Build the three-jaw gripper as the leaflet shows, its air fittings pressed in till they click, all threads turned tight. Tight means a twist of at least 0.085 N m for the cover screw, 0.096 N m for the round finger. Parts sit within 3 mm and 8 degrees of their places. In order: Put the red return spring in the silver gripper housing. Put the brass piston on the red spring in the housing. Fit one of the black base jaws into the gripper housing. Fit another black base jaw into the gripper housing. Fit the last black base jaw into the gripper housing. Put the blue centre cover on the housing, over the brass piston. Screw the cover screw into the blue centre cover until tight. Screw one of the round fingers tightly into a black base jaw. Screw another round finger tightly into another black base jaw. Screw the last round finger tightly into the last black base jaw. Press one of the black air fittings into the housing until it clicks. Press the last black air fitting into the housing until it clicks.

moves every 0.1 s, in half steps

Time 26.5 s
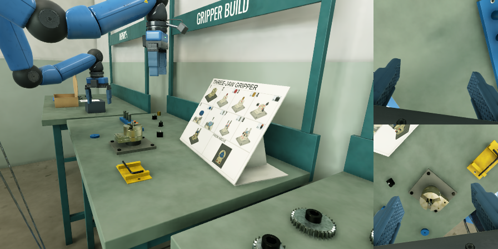C513 R476504445503600502487503401094e414472399 L386546544502600504600498496094e343509477

hold
R496502483504504493500 L506492487501488496500
R488506457510510480500 L517478469502468491500
R478510429513516474500 L527462449502448486500
R471508409511520475500 L535452432502434480500
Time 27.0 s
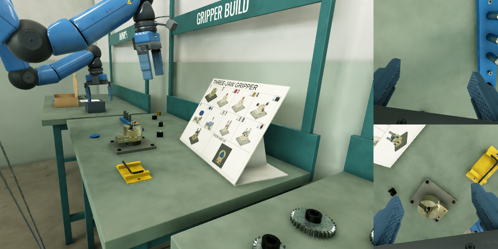C513 R473505435518598508479512403094e406485392 L390540536509599507596489525094e341510473

R468510401509520478500 L539448424500426476500
R468512401506520481500 L541448424497424473500
R468512404503522484500 L542448427493424472500
R468512404502522489500 L542448427490424469500
R468514404501522493500 L540450429487426470500
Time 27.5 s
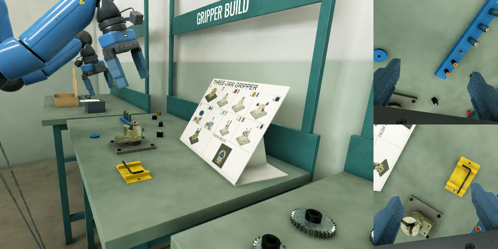C513 R463508408535593508463522410094e389502374 L401525515527595516550472582094e334512463

R465514401500522494500 L540450429484428470500
R464514400498520496500 L535456437486440474500
R464514400498520496500 L527466452489454479500
R465512401500520497500 L516478474491472486500
R465512404500520500500 L507492490495490493500
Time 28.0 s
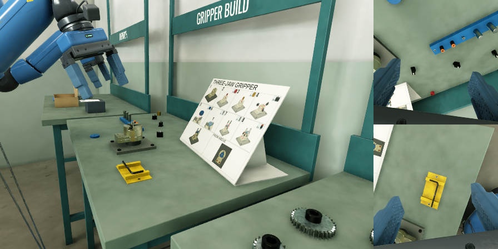C513 R453512380539592501447524419094e374509362 L409516502537591520506476597094e332512460

R465514404500520503500
R464514403500520503500
R464514403501520501500
R464514403504520498500
R470510414505518494500
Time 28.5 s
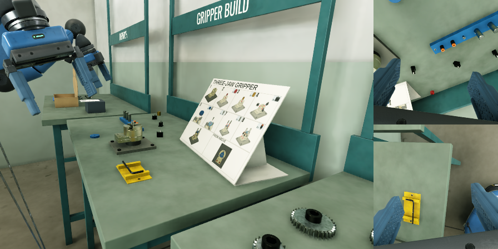C513 R444515353539592497433527431094e360512355 L409516502537591520506476597094e331512460

R477508433504514493500
R486504458501508496500
R495502485
hold
R501500501
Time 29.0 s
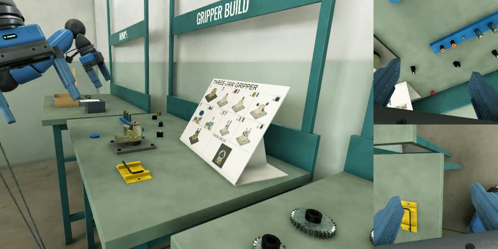C513 R441516346542591496430529435094e353512354 L409516503537591520506476597094e331512460

hold
B502500499
B508498496
B515496493
R506502500500500500500 B523495489
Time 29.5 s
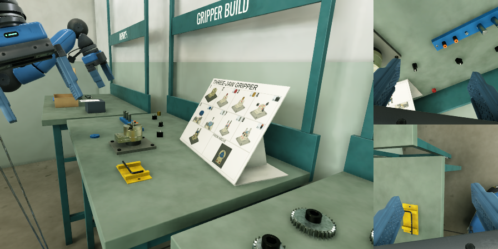C513 R444516344542591495429530436094e356512354 L414516501538590520507476597094e335512460

L508502499 B529494486
B533493484
B535492484
B535491483
B534492483
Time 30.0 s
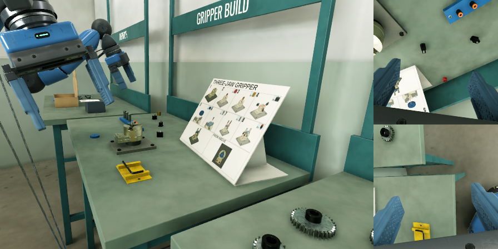C513 R460516336541591493425529441094e372512351 L440517495538591517513476596094e357512458

B531493485
B527494487
B521495490
B514497493
B507499496
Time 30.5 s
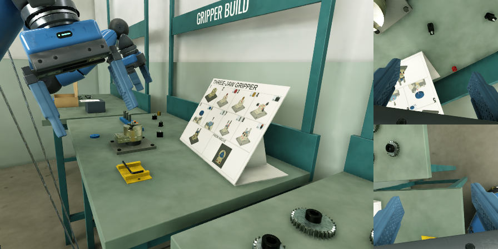C513 R470517330541591491423529444094e383512349 L457517489539591516517476596094e373512456

hold
hold
hold
hold
hold
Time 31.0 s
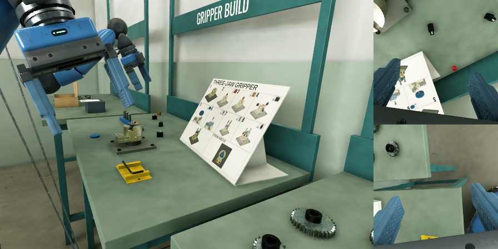C513 R469516330541591491423530444094e383512349 L455516489539591516517476596094e374512456

hold
R500506500e500506500 L500506500e500506500
R497520500e500522500 L497520500e500522500
R497536500e500536500 L497536500e500536500
R500544500e497542500 L500544500e498542499
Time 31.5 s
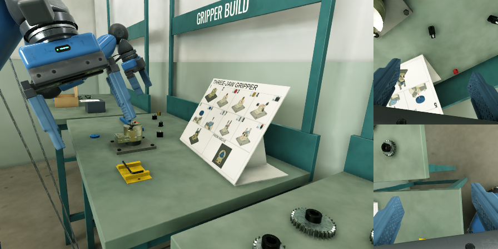C513 R469522330541591491423529444094e383516349 L456522489539591516517476596094e374516456

R500544500e497542500 L500544500e498542499
R500538500e503542500 L501538498e502542501
R501522498e506530499 L500522500e506530502
L500506500
R500500500 L500500500
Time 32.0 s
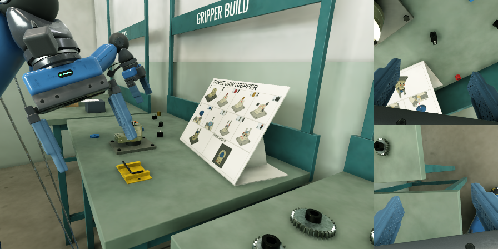C513 R470529330541591491423529444094e384525349 L456529489539591516517476596094e374525456

R499500502
hold
hold
E505504
E520516
E534527
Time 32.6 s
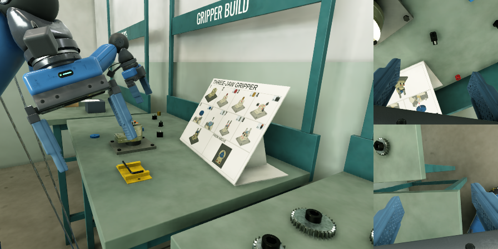C513 R469529330541591491423529444094e384525349 L456529489539591516517476596094e374525456

E535528
hold
hold
hold
hold
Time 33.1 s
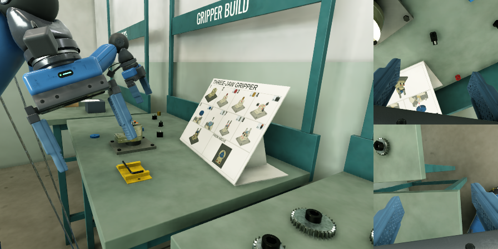C513 R469529330541591491423529444094e384525349 L456529489539591516517476596094e374525456

hold
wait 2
L516506507490480496460
L533512515480458492460
L547516520470440488460
L559520525464426485500
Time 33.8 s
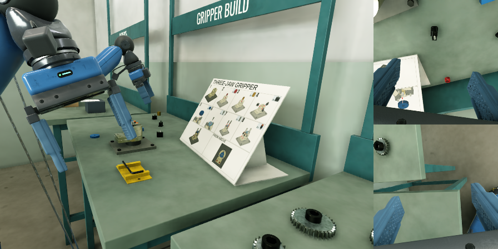C513 R469529330541591491423529444094e383525349 L462531492540591514488490599094e379524458

L563522527461420485500
L563522524460420484460
L561522525459420485469
L561522525459418485500
L561520525459418485500
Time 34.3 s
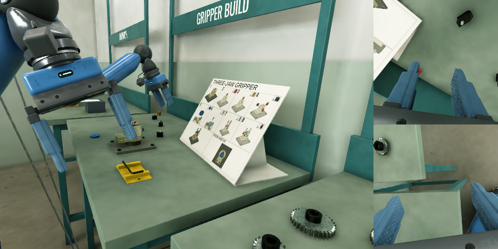C513 R469529330541591491423529444094e384525349 L480538499542590511424528559039e391523464

L561522525457420487500
L561522525457420487500
L561522525457420490500
L561520525457420490500
L561520525456420488500
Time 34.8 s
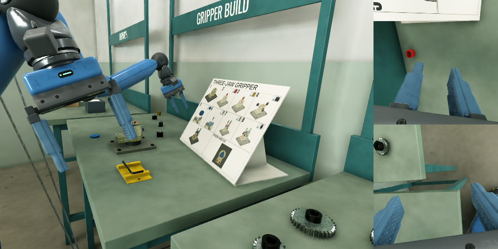C513 R469529330541591491423529444094e383525349 L497544506545589508414545477036e403519470

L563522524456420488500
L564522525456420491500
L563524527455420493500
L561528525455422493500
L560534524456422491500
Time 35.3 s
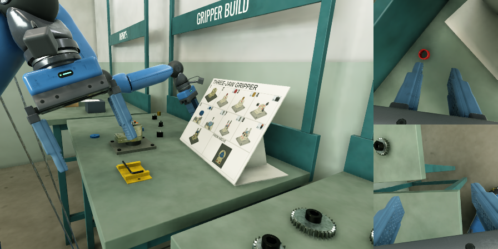C513 R469529330541591491423529444094e383525349 L514551514547588504462524411036e416512477

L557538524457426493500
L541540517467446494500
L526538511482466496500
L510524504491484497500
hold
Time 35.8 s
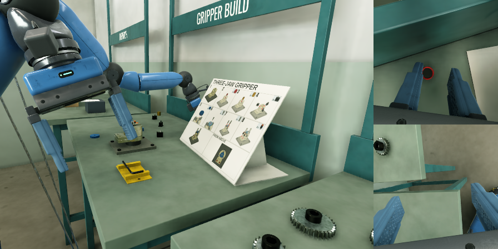C513 R470529330541591491423529444094e383525349 L525561518549587503506500400036e424506481

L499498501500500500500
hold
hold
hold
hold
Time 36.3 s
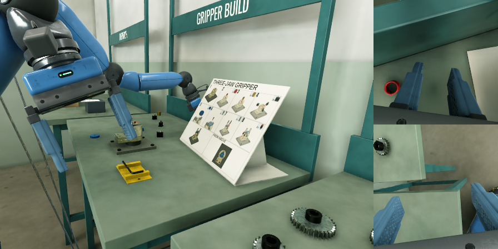C513 R469529330541591491423529444094e383525349 L524561518549587503506500400036e424506481

L499500499
L496498499
L475496501500498500500
L452494507500494500500
L435496521500490500500
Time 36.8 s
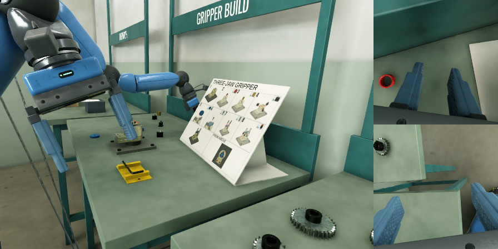C513 R470529330541591491423529444094e384525349 L519560518549587504508500400036e419509479

L436498538500488500500
L467500560499488501500
L505504573499488501500
L518514559501492501500
L515524534501496501500
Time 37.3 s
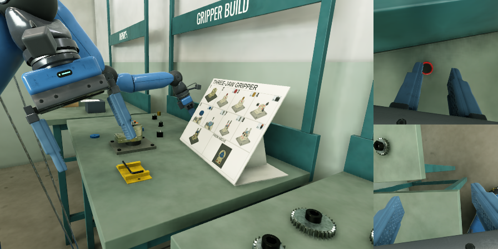C513 R469529330541591491423529444094e383525349 L513562533548587509518500402036e418508484

L506516514
hold
hold
hold
hold
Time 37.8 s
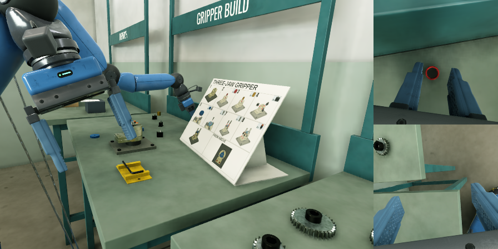C513 R469529330541591491423530444094e383525349 L513563535548587509519500402036e419507486

hold
L507514504
L510524507
L506526506
L502522504
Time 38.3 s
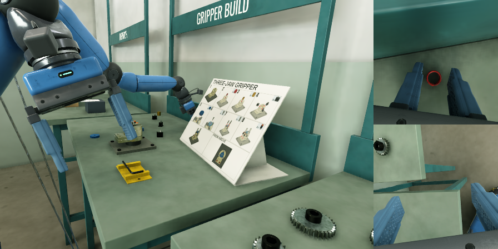C513 R469529330541591491423529444094e384525349 L515568536548587509519500402036e421505487

L500512500
hold
L499500499
L500500500500500500495
hold
hold
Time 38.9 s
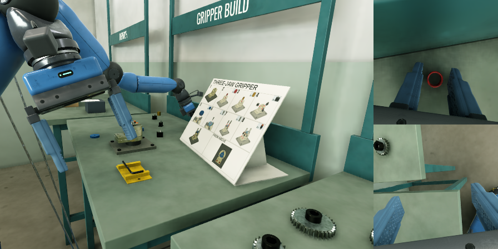C513 R469529330541591491423529444094e384525349 L515570536548587509519500402036e421505487

hold
L500498500500500500495
hold
L500498500500500500495
hold
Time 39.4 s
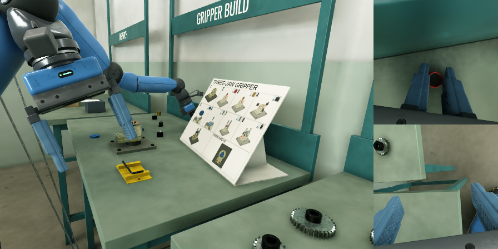C513 R469529330541591491423529444094e384525349 L515570536548587509519500402022e421505487

L497500500500500500495
hold
L500500500
hold
hold
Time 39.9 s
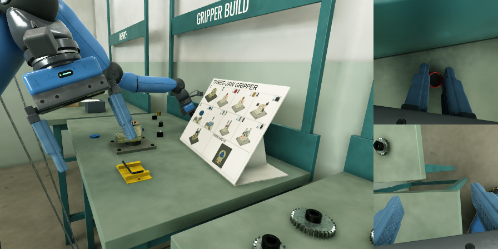C513 R469529330541591491423529444094e384525349 L515570536548587509519500402021e421505487

hold
L493474490500502500500
L480448478500504500500
L461450454500508500500
L442462431499512501500
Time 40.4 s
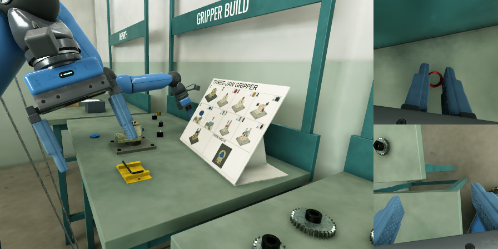C513 R470529330541591491423529444094e384525349 L509561529548587507514500401021e415510483

L433470420499514501500
L432470418499516501500
L432472418499516501500
L433472420499514501500
L434472418499514501500
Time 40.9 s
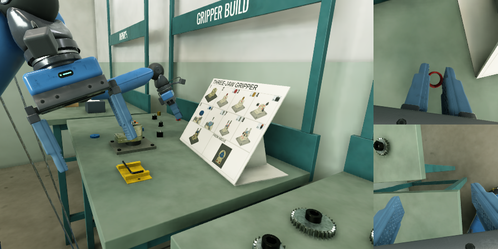C513 R469529330541591491423529444094e384525349 L490552507548588501501500400021e397521469

L433470417500516500500
L432470418500516500500
L433470420499514501500
L433472420499514501500
L433472420500516500500
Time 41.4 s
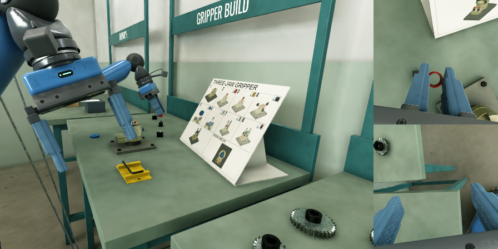C513 R469529330541591491423529444094e384525349 L472544485547588495488501401021e379524459

L433470420499516499500
L433470417497514500500
L433474417499514501500
L434482421500516500500
L448504439499512499500
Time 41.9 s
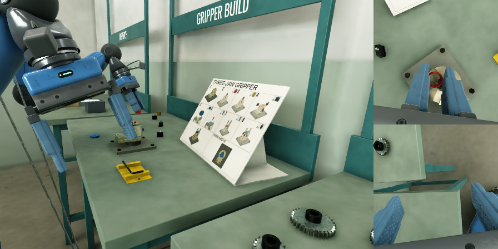C513 R469529330541591491423529444094e384525349 L454538463547588488474501403021e360523452

L467524460499508499500
L485522481
hold
hold
L500500500
